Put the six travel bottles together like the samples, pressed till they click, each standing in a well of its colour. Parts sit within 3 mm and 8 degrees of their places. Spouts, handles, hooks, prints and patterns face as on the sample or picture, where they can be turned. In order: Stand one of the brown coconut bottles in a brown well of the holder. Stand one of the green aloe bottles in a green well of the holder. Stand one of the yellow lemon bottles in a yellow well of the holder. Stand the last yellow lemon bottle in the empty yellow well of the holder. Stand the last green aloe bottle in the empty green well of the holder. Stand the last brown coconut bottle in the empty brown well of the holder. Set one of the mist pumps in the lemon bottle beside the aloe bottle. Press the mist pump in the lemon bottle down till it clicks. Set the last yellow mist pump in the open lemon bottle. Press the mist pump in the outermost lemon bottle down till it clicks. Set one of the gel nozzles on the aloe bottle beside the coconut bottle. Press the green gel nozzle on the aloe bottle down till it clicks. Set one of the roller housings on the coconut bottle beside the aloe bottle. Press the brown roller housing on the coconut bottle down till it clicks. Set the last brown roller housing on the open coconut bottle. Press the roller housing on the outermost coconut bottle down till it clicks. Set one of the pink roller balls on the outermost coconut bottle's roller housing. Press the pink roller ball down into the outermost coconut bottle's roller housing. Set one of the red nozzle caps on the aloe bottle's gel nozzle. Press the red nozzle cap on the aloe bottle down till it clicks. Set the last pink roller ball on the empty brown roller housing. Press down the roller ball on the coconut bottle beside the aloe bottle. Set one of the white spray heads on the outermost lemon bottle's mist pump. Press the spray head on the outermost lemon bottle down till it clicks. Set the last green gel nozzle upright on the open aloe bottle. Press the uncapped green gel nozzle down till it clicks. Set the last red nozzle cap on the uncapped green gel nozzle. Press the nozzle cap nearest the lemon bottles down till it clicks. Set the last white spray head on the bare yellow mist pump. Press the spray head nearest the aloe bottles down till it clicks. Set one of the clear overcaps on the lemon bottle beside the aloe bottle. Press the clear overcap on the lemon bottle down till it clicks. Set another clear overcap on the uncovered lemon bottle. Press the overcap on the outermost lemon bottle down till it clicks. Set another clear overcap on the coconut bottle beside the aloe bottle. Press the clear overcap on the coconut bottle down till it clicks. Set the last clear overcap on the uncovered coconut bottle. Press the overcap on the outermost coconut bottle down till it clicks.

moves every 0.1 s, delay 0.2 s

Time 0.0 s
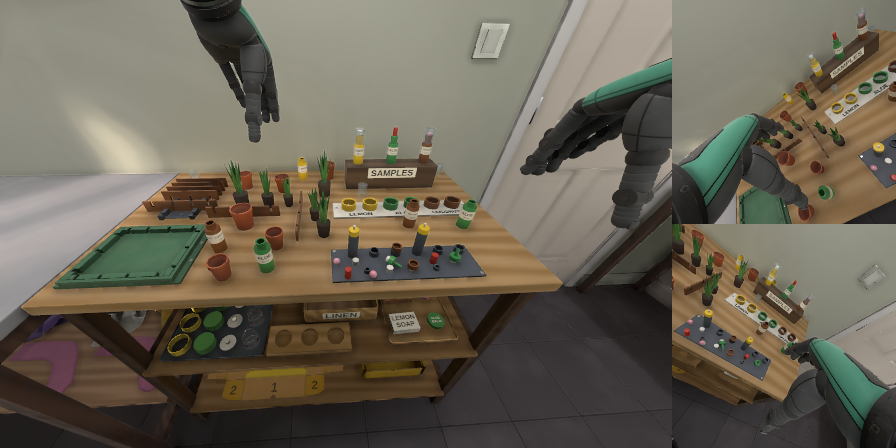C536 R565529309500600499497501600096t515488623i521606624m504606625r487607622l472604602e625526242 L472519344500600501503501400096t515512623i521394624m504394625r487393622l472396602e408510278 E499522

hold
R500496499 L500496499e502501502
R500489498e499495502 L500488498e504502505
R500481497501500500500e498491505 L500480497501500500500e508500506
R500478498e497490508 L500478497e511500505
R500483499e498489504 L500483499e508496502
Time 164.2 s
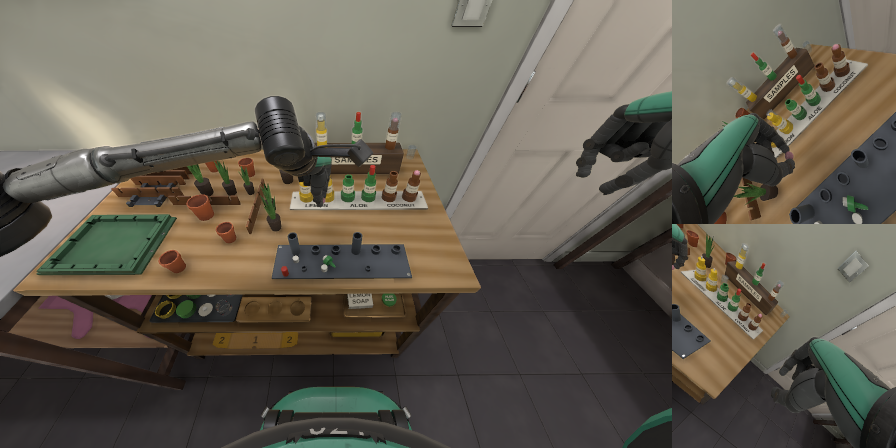C548 R591548317500600499482501598010t515529625i515565625m506543574r490540566l479539559e628540226 L495581348500600500477500403002t515465624i516439625m507456567r490459560l479460554e410539294 E500542

L541499531501504499500e544500516
L542500532501504499500e546499513
L541501532501503500500
L541503531501503500500
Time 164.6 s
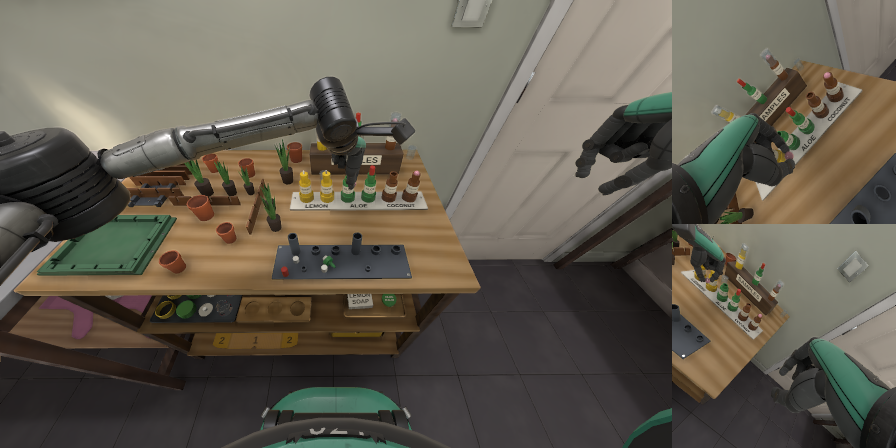C548 R591548317500600499482501598010t515529625i515565625m506543574r490540566l479539559e628541226 L513581361500600499472499404002t515465624i516439625m507456567r490459560l479460554e429538301 E500542

L541504531501503499500
L538506530501504499500
L533507526502504500500
L524508519502503500500
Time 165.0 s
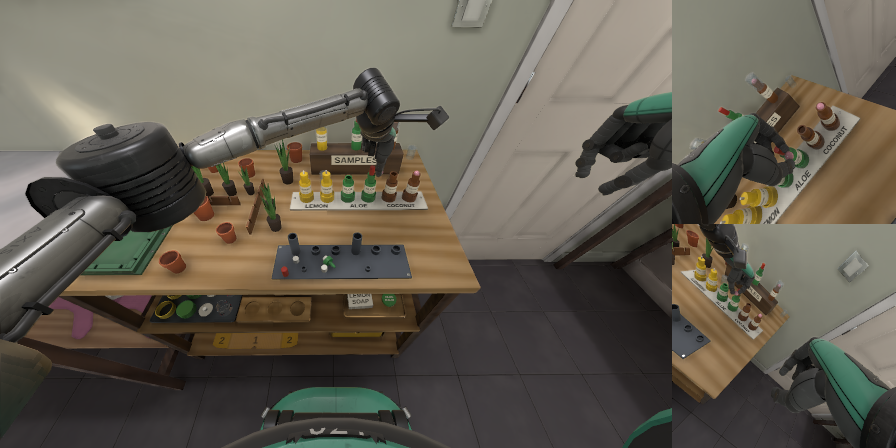C548 R591548317500600499482501598010t515529625i515565625m506543574r490540566l479539559e628541226 L530582374500600498467499406002t515465624i516439625m507456567r490459560l479460554e453538302 E500542

L516508513502503499500
L507506508
hold
hold
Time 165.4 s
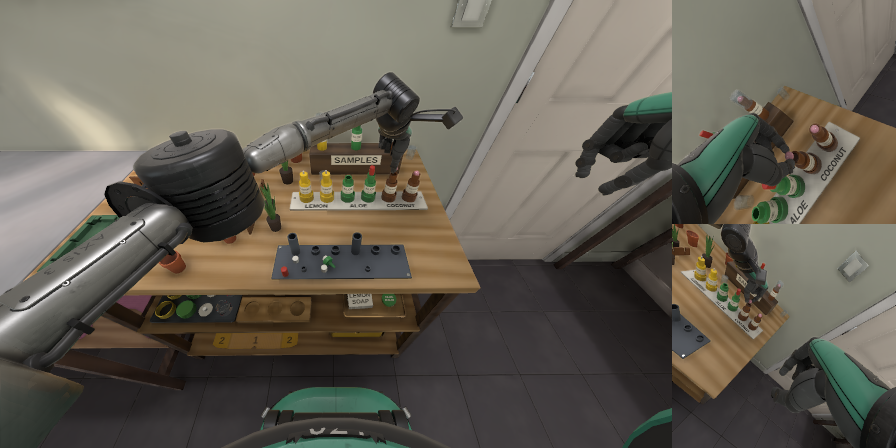C548 R591548317500600499482501598010t515529625i515565625m506543574r490540566l479539559e628541226 L538585380500600500463500407002t515465624i516439625m507456567r490459560l479460554e467538299 E500542

hold
hold
hold
L500503500
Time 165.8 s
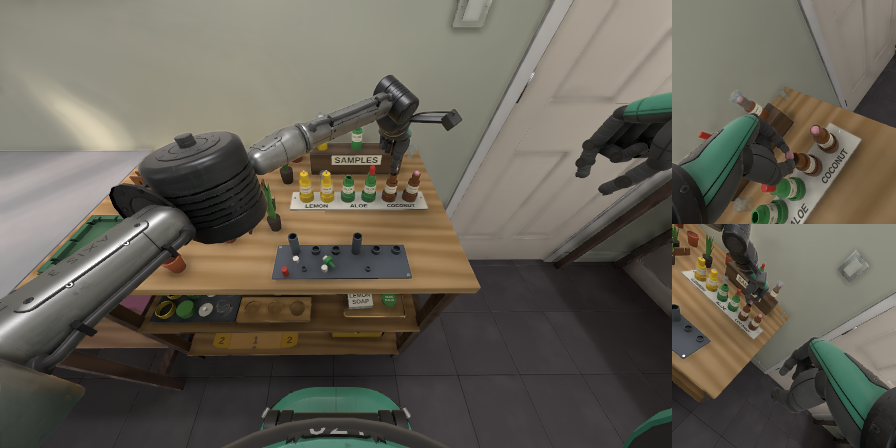C548 R591548317500600499482501598010t515529625i515565625m506543574r490540566l479539559e628541226 L538585380501600500463500407002t515465624i516439625m507456567r490459560l479460554e467539299 E500542

L500506499
L500507499
L499506500
hold
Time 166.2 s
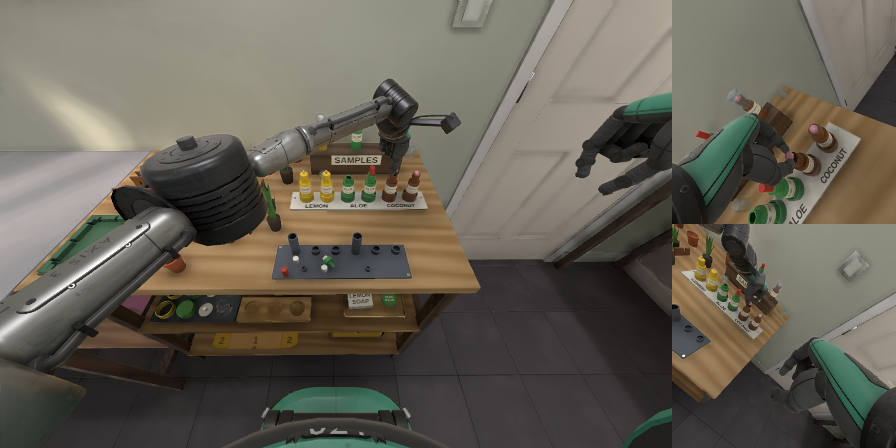C548 R591548317500600499482501598010t515529625i515565625m506543574r490540566l479539559e628541226 L538587380501600500463500407002t515465624i516439625m507456567r490459560l479460554e466540299 E500542

hold
hold
hold
hold
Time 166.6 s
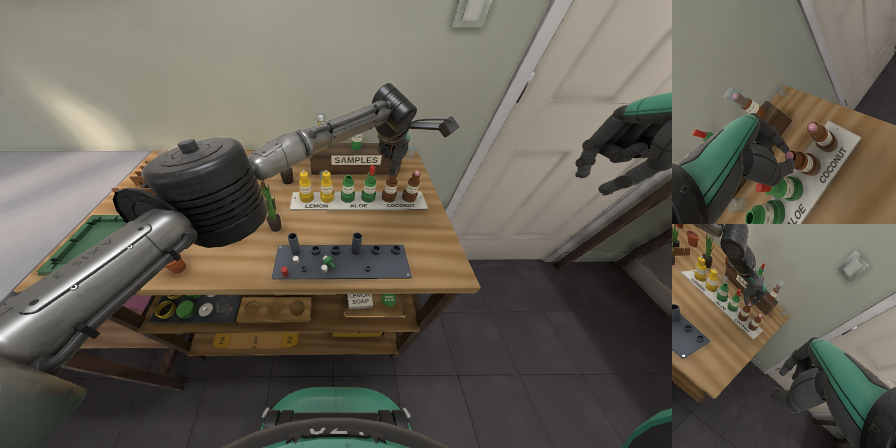C548 R591548317500600499482501598010t515529625i515565625m506543574r490540566l479539559e628541226 L538588380501600500463501407002t515465624i516439625m507456567r490459560l479460554e466540299 E500542

L500499499
hold
hold
hold
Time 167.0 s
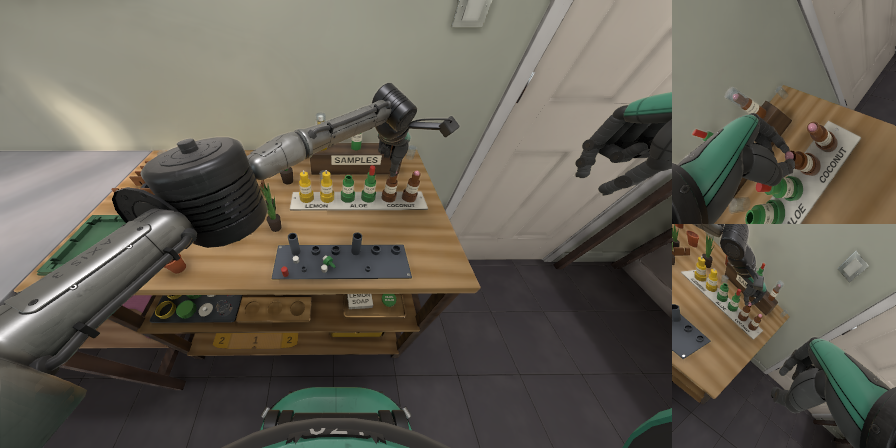C548 R591548317500600499482501598010t515529625i515565625m506543574r490540566l479539559e628541226 L538588380501600500463501407002t515465624i516439625m507456567r490459560l479460554e466540299 E500542

L500499500t500498499i500502499
L500498500t501500500i500501500
Lt500501500i500499500
L500498500t500502500i500498500
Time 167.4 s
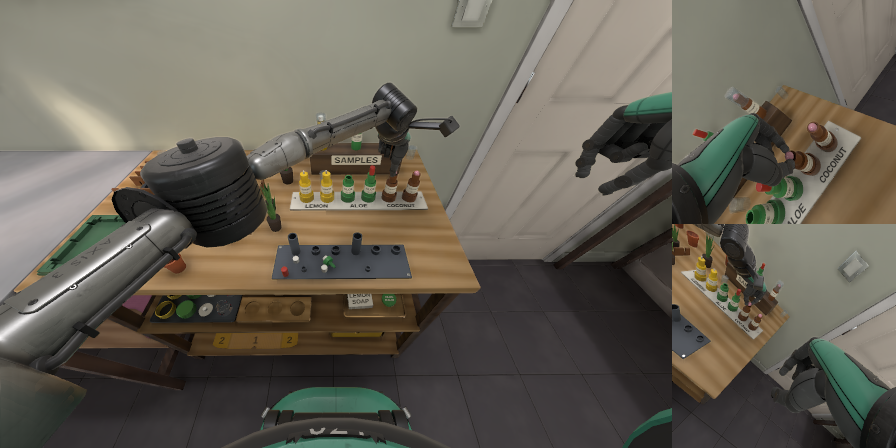C548 R591548317500600499482501598010t515529625i515565625m506543574r490540566l479539559e628541226 L538588380501600500463501407003t516466624i516439625m507456567r490459560l479460554e466540299 E500542

L500496500t500502500i500497500
L500494500t500502500i500497500
L500493500t500504500m500500502r500500502l500500502
L500494500i499499500r500500504l500500503
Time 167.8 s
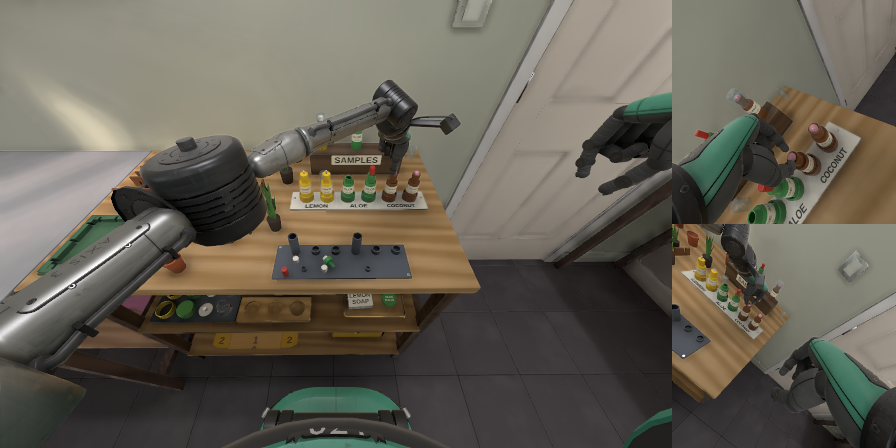C548 R591548317500600499482501598010t515529625i515565625m506543574r490540566l479539559e628541226 L538586380501600500463501407007t516468624i516436625m507456567r490459560l479460554e466539299 E500542

Lr500500504
L500499500500500501500m499500502r500501503l500500502
Lt500501500r500500502l500500502
Lm500500502r500500502
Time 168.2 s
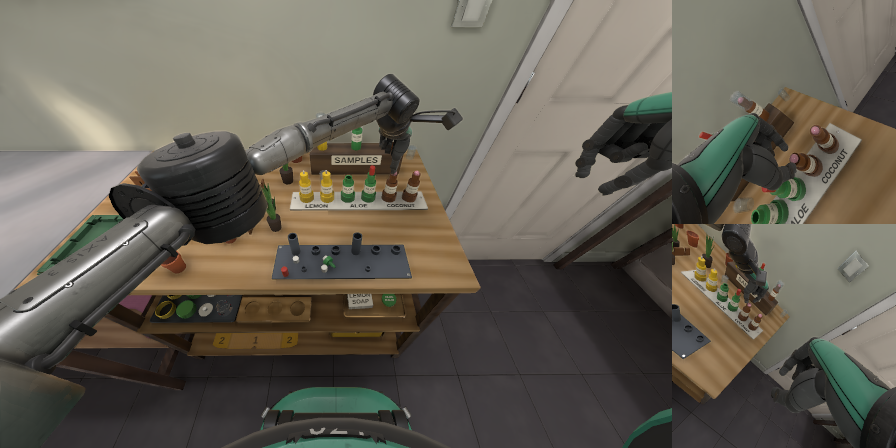C548 R591548317500600499482501598010t515529625i515565625m506543574r490540566l479539559e628541226 L538585380500600500463500407010t515471624i515435625m507456569r490460564l478460557e467539299 E500542

Lt500498500i500502500m500500505l501501502
Lt499496500i500504500m500500504l501501501
hold
Lt500497500i501504500
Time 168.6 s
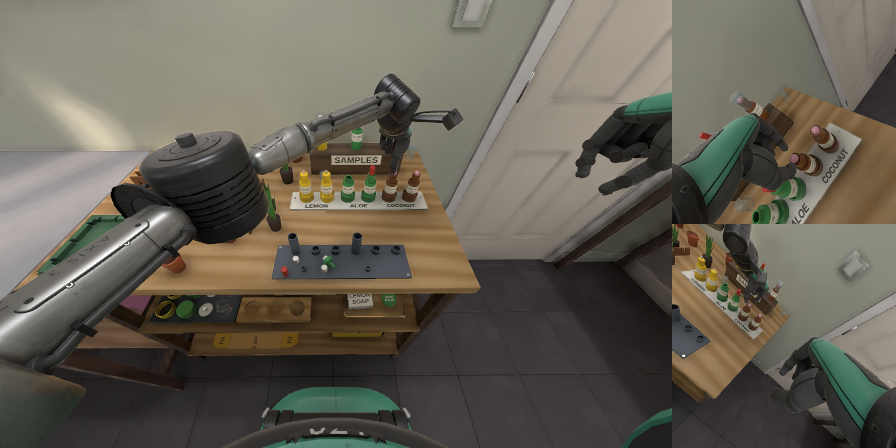C548 R591548317500600499482501598010t515529625i515565625m506543574r490540566l479539559e628541226 L538585380500600500463500407008t515470624i515436625m506457574r490460566l479461560e467538299 E500542

Lt500497500i500504500
Li500504500
Lt500497500i500504500
Lt500497500i500505500
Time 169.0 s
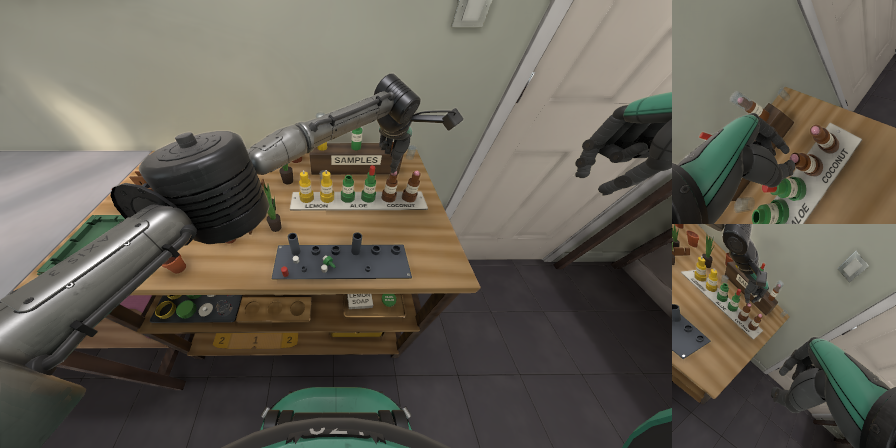C548 R591548317500600499482501598010t515529625i515565625m506543574r490540566l479539559e628541226 L538585380500600500463500407002t515466624i516441625m506457574r490460566l479461560e467538299 E500542

Lt500497500i500505500
Lt500497500i501505500
Lt500497501i501504500
Lt500497501
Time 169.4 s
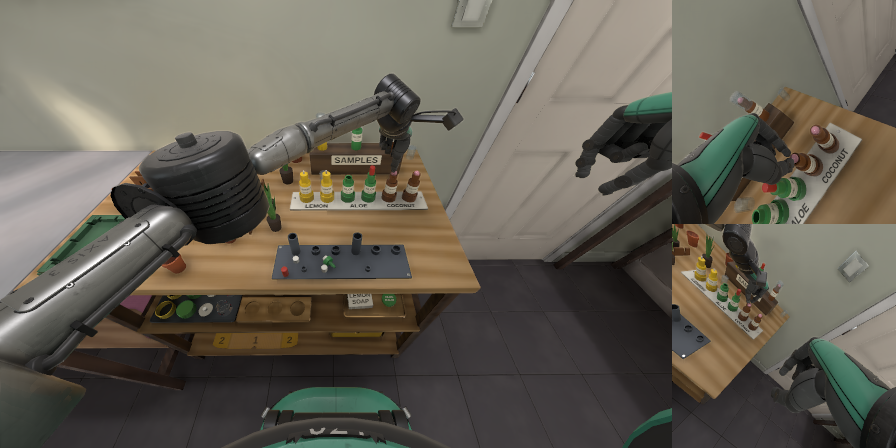C548 R591548317500600499482501598010t515529625i515565625m506543574r490540566l479539559e628541226 L538585380500600500463500407000t515462624i516447626m506457574r490460566l479461560e467538299 E500542

L500500500t500496500
L500503499t500495498i500505498
L501506499499500499500t501491497i501510497m500500498r500500498l500500498
L500508500t501495498i501506498m500500497r500500497l500500497
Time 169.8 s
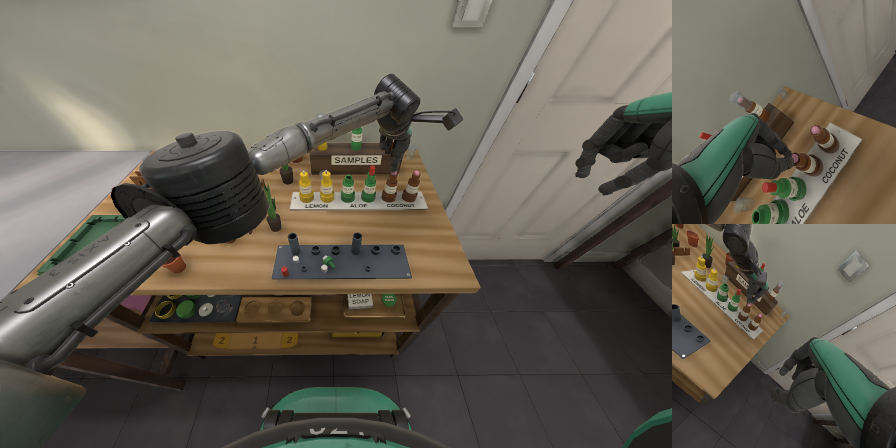C548 R591548317500600499482501598010t515529625i515565625m506543574r490540566l479539559e628541226 L538585380500600500463500407000t515460625i517448626m506457574r490460566l479461560e467539299 E500542

L500509500m500500497r500500497
L500513499t501491497i502508497m500500497r500500497l500499498
L500517499t501492497i501508497m500500497l500499498
L500521500m500500497r500499498
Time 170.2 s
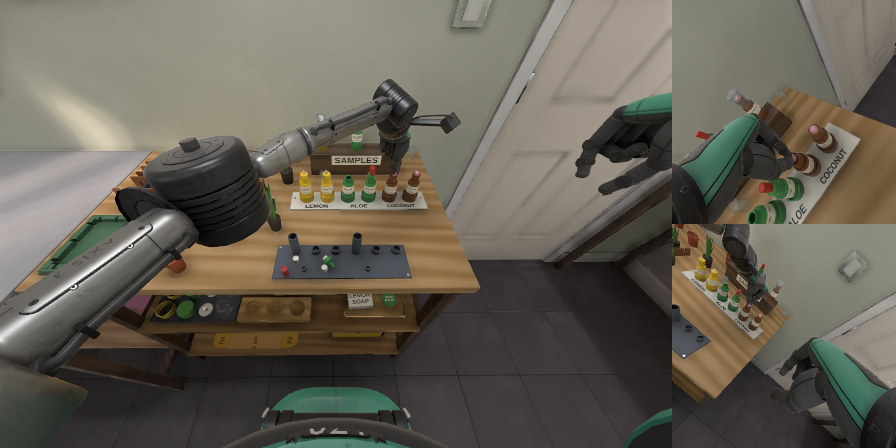C548 R591548317500600500482500598010t515529625i515565625m506543574r490540566l479539559e628541227 L539587381501600501463501407000t515460625i517450625m506457571r490460563l478461557e467540300 E500542

L500523500l501500499
L499522499r500499499
Lr500499499
hold
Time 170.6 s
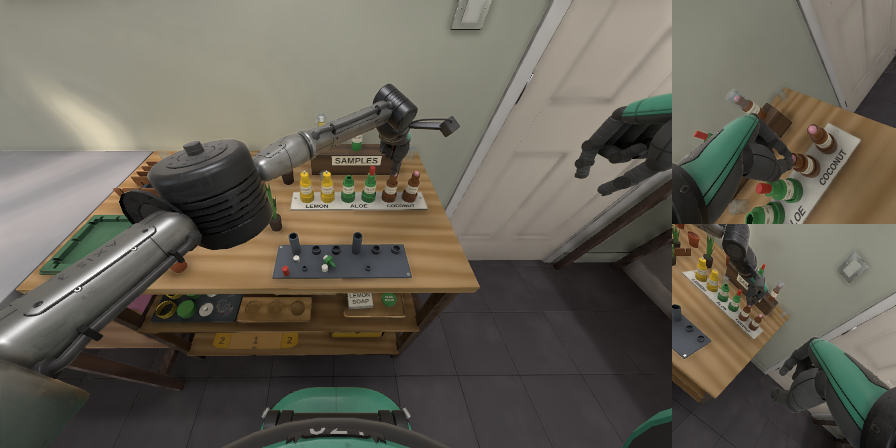C548 R591548317500600500482500598010t515529625i515565625m506543574r490540566l479539559e628541227 L539588381502600502463502407000t514461624i517450625m506457568r490459561l479460555e468541300 E500542

L499522500
hold
L499522500
hold
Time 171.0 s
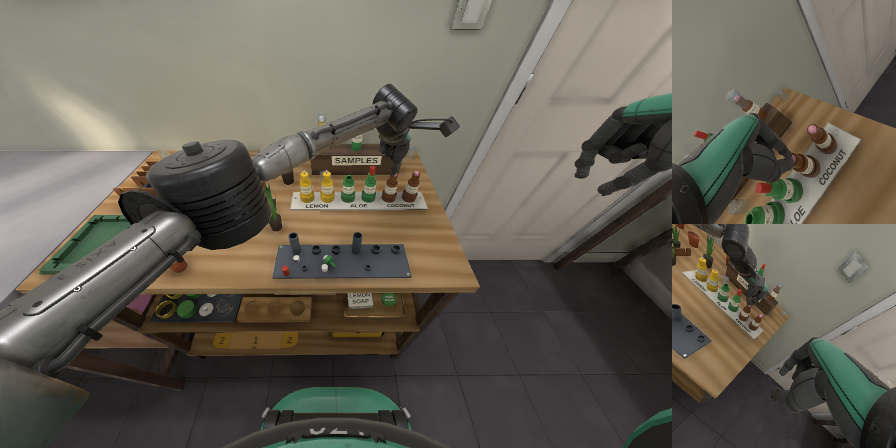C548 R591548317500600500482500598010t515529625i515565625m506543574r490540566l479539559e628541227 L539588381502600502463502407000t514461624i517450625m506457568r490458560l479460555e468541300 E500542

L499521500
L499516500
L499510500
L499505500
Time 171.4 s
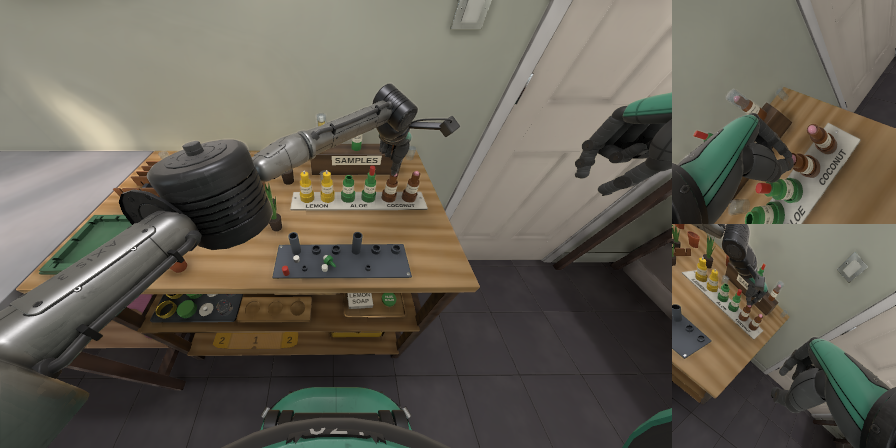C548 R591548317500600500482500598010t515529625i515565625m506543574r490540566l479539559e628541227 L539588381501600501463502407000t514461624i517450625m506457568r490458560l479460555e468540300 E500542

L499501500499500501500
Lt501491498l500500499
Lt501490497m500499499r500500499
L500502499t501489497i501509497m500499498r500500498l500499499
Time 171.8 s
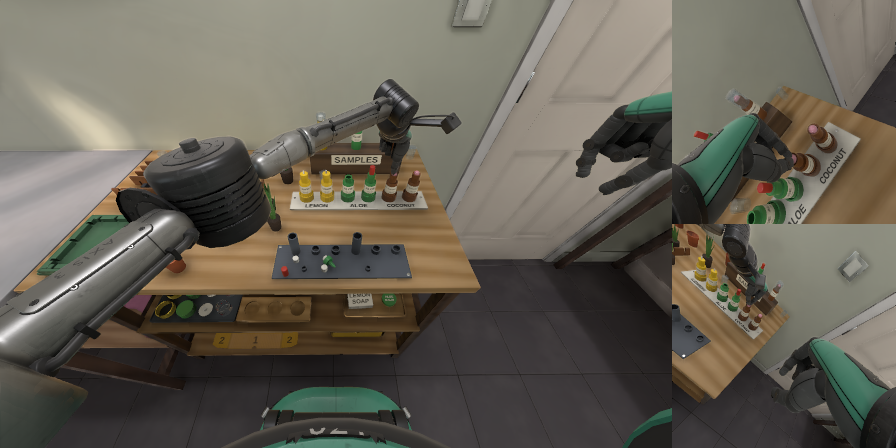C548 R591548317500600499482501598010t515529625i515565625m506543574r490540566l479539559e628541226 L538587380500600500463500407000t515461624i517450625m506457568r490458560l479460555e467540299 E500542

Lt502488496i502510496m500499498r500499498l500499499
L500502500i502511496m500500498
Lt501495498i501504498m500500501r500500501l501500501
L500501500t501506499i499492500m500501505r500502505l500500503
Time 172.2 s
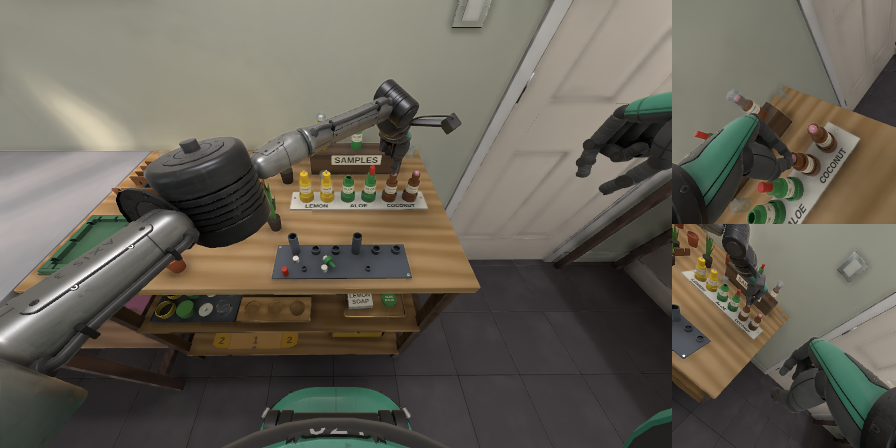C548 R591548317500600500482500598010t515529625i515565625m506543574r490540566l479539559e628541226 L538587380500600500463500407000t515460624i517450625m506456565r490458558l478459553e467540299 E500542

L500500500t500513500i498484500m500500506r500501503l500502505
L500498499t500513500i498483500m500500506r500500502l500501503e498495501
L499487499500496500500t500509501i498485500m500501504r500500502l500500502
L497475497500492500500m500500502l500500502
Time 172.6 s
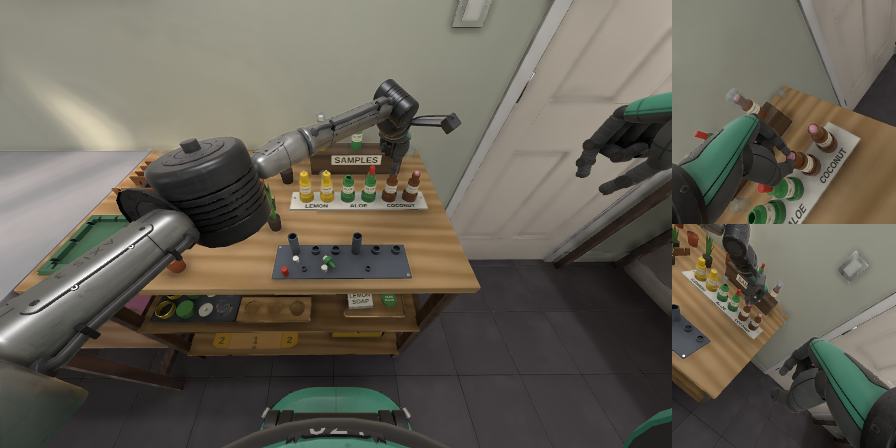C548 R591548317500600499482501598010t515529625i515565625m506543574r490540566l479539559e628541226 L539587380500600500463500407009t515470624i516437625m506456572r490459562l478460557e467539299 E500542

L492465489500487500500i500499500m500500501r500500502
L485464480500483500500i500503501r500500502e474476507
L476475470500481500500e464477508
L470490463499480501500i500502500e462486506
